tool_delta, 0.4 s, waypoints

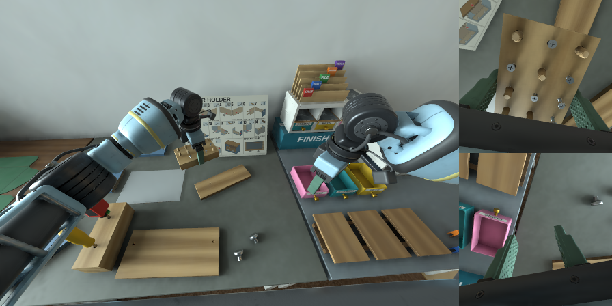R 249 358 244, 0 100 0, -81 0 -59, 52. L -127 418 425, -1 100 0, 48 0 -88, 90. Base. Head -3 45. Camera 1345, 0 70 71, 100 0 0

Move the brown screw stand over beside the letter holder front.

R500500500 L578612558500500500490 B500500500
